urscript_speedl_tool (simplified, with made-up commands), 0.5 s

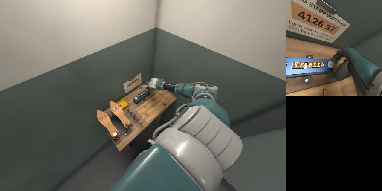R 46 717 563, 1 100 0, -22 0 98, 35, tips 15 21 125, 23 72 125, 6 71 125, -10 40 66, -21 40 59. Base. Head -42 55. Camera 1579, 0 82 57, 100 0 0

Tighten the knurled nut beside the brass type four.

speedl(in_tool([0.018, 0.002, -0.003, -0.01, 0.03, -0.85]), a=5)
rq_move(160)
set_thumb([0.000, 0.000, 0.000])
set_index([0.000, 0.000, 0.000])
set_middle([0.000, 0.002, 0.000])
set_ring([0.000, 0.000, 0.000])
set_little([0.000, 0.000, 0.000])
set_base([0.000, 0.000, 0.000])
set_head([0.00, 0.00])
